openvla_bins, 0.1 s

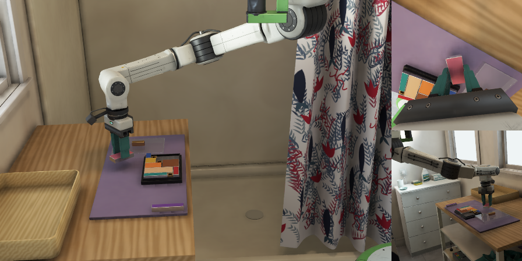R -239 68 1737, 3 92 39, -64 -28 72, 34. Base. Camera 792, -4 -92 -39

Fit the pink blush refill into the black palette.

142 125 128 129 143 134 78 128 128 128
